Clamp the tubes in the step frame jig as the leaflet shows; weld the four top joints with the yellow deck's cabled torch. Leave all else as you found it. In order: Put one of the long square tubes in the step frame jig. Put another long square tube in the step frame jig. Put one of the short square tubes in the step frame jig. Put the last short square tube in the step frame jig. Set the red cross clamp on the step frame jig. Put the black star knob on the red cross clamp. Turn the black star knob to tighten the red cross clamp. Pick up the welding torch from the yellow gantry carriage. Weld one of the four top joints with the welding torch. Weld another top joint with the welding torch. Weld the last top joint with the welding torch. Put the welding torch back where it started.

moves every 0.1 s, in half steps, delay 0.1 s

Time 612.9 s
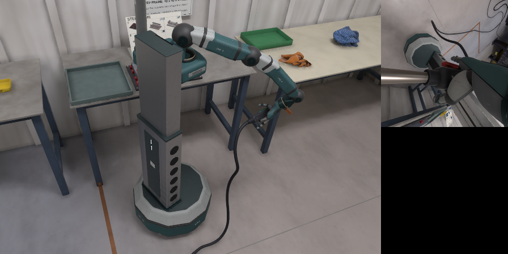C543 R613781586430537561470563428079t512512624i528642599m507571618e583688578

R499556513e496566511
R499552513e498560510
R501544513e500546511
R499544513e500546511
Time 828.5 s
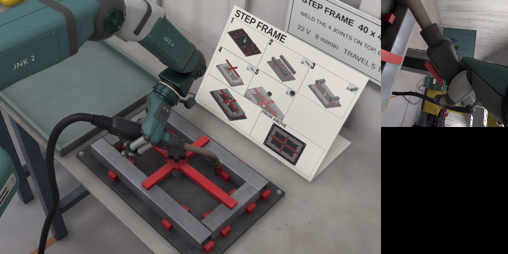C547 R469712429422561488507489401019t510512623i521557624m505535597e467615418

hold
hold
hold
hold
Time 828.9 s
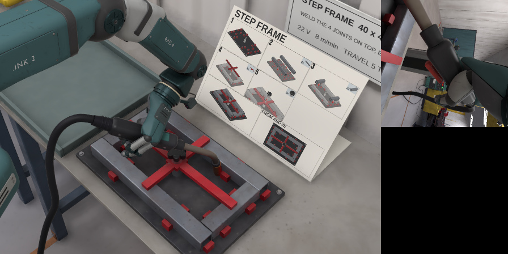C547 R469712429421561488507489401018t510514623i521557624m505536597e467615418

hold
hold
hold
hold
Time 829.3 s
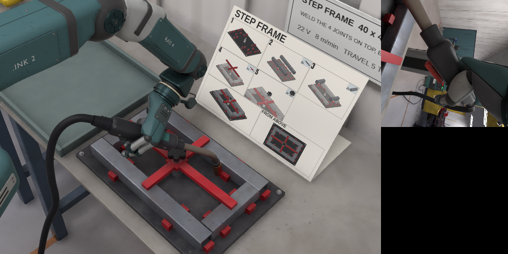C547 R469712429421561488507489401018t510514623i521557624m505536597e467615418

R514494500502504500500
R518494500
R520494502502506500500
R522494502504506498500
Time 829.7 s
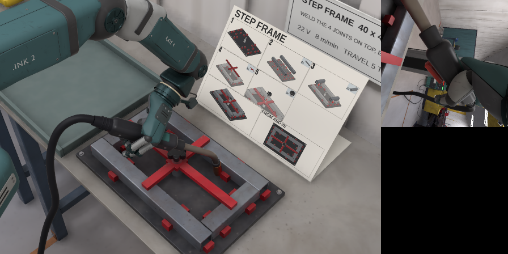C547 R470712429422562489506490401018t510514623i521557624m505536598e467614418

R524492502504506496500
R528492500506508496500
R532492498506508494500
R532492498506508494500
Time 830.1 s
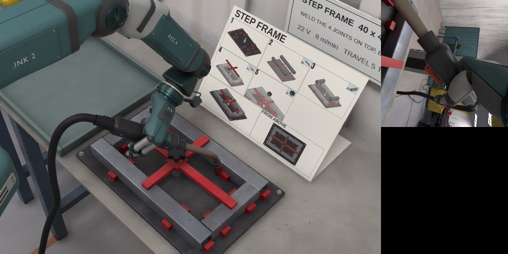C547 R472712429424565493503493400019t510514623i521557624m505537598e469611417

R532492500506508494500
R532492500506508494500
R530492500506508496500
R526492498504508498500
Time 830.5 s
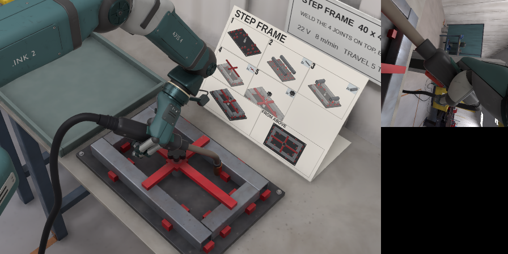C547 R475711429427569498499496400019t510514623i521557624m505537599e470608415

R524494500504506498500
R522494502
R518494502502504500500
hold
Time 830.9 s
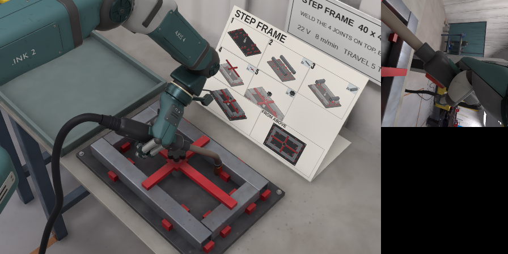C547 R477711428429570500498497400019t510514623i521557624m505537599e471607414

hold
hold
hold
hold
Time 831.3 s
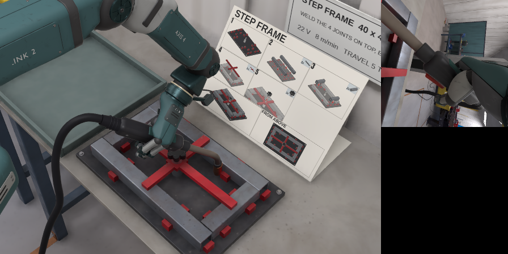C547 R477711428429570500497497400019t510514623i521557624m505537599e471607414

hold
hold
Rt503513502
Rt503512502
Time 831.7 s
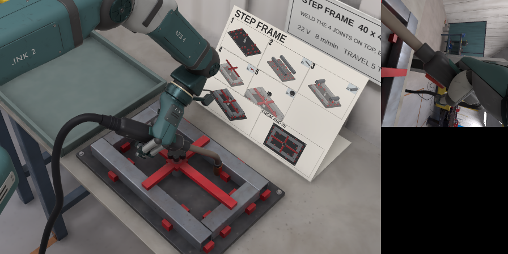C547 R477711428429570500498497400014t511519624i521557624m505538599e471607414

hold
hold
Rt501503500
hold
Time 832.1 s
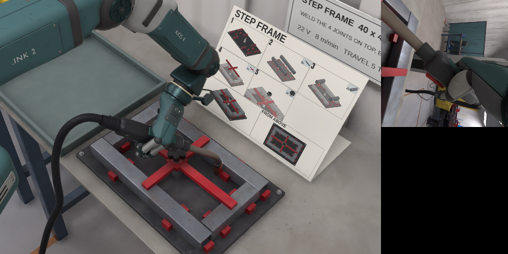C547 R477711428429570499498497400011t512522625i521557624m505538600e471607415

hold
hold
hold
hold
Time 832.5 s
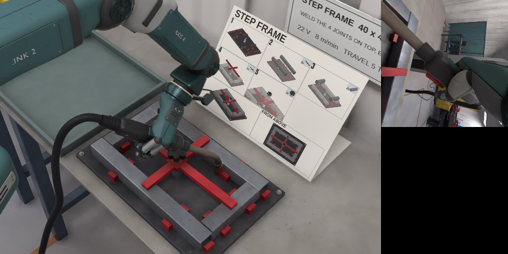C547 R477711429429570499498497400011t512522625i521557624m505538600e471607415

hold
hold
hold
hold
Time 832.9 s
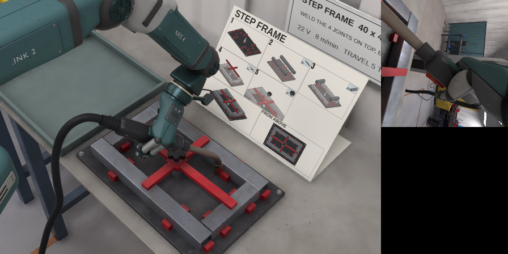C547 R477711428429570499498497400011t512522625i521557624m505538600e471607415

Rm501493489
hold
hold
hold
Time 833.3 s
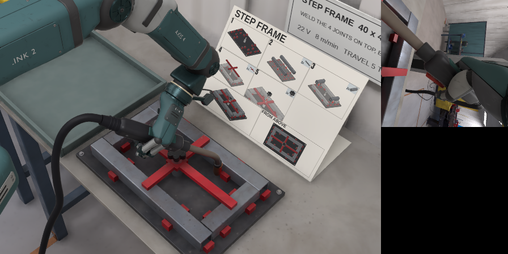C547 R477711428429570500498497400011t512523625i521557624m505539599e471607415

hold
hold
hold
hold
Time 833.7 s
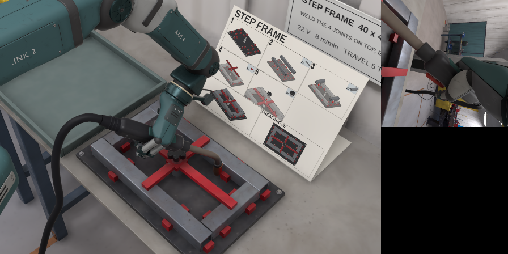C547 R477711428429570500498497400011t512523625i521557624m505539599e471607415

hold
R520490502502504502500
R524486506504502504500
R528482508506502504500
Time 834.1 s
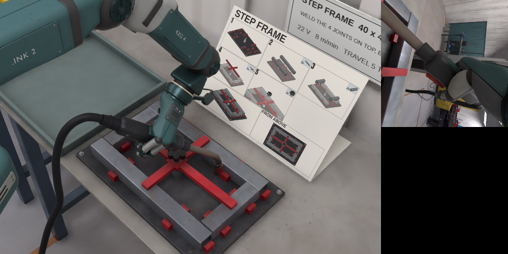C547 R478711429428570500498498400011t512523625i521557624m505539599e471607414

R530480510508502504500
R534478512508500504500
R534476512508500504500
R532478512508500504500
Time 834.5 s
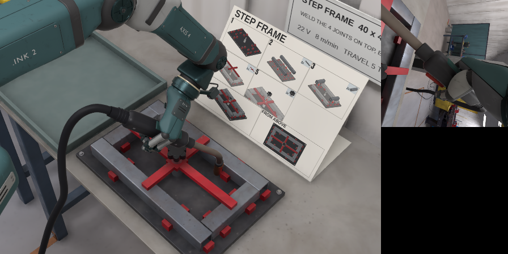C547 R482707431427568502500503400010t513523625i521557624m505539599e472606413

R532478510508500504500
R528480510508500504500
R524484508
R518488506504502502500
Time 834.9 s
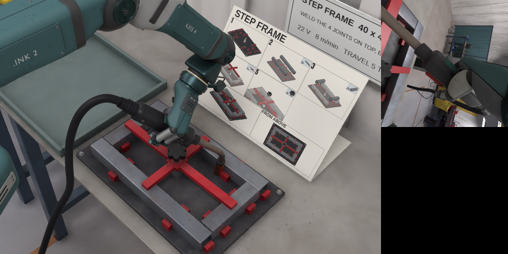C547 R485704432426567504501506400010t513523625i521557624m505539600e473606412

R514492504
hold
hold
hold
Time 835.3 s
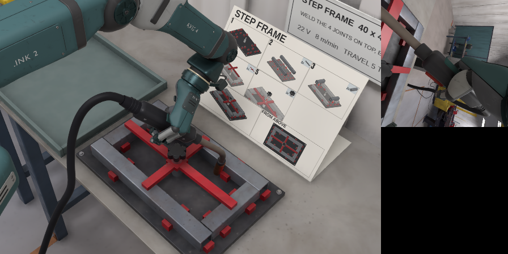C547 R485704432425566504501507400010t513523625i521557624m505539600e473606412

hold
hold
hold
R516492506502502502500
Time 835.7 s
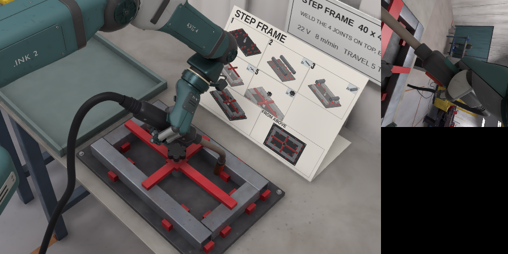C547 R485704432425566504501507400010t513523625i521557624m505539600e473606412

R520488508504502502500
R524484512508500502500
R528480514508500502500
R530480514508500504500
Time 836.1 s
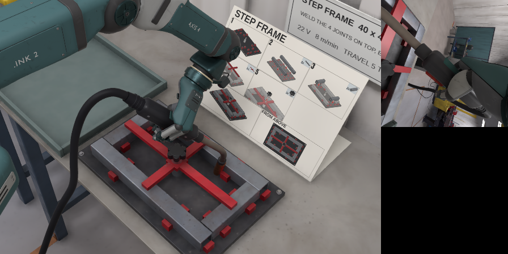C547 R488702434424565505502510401010t513524625i521557624m505539600e473607412

R530480514508500504500
R532480512510500504500t500503500
R532480512508500504500t501505500
R530482512508500502500t501507500
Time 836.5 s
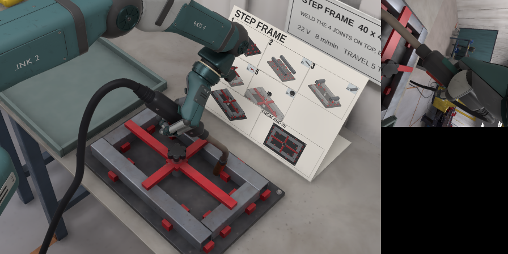C547 R491700435423563506504514401008t513525625i521557624m505539601e474608411

R526486512506500502500
Rt500505500
R512492506t500504500
hold
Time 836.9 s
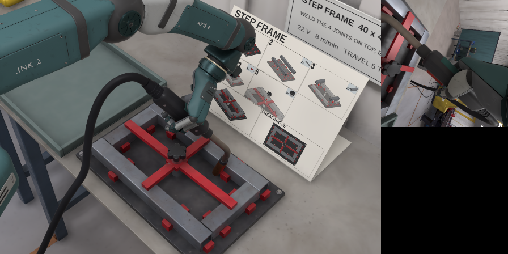C547 R493698436423563507504516401007t514526626i521557624m505540601e475609410

hold
hold
hold
R510494506
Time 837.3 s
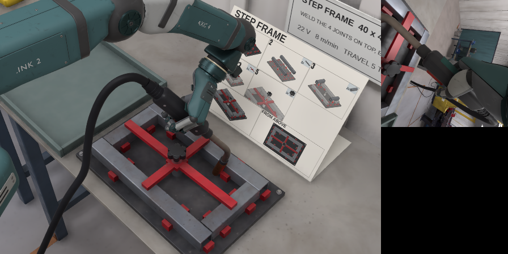C547 R493698436423563507504516401008t514526626i521557624m505540601e475609410

hold
hold
hold
hold
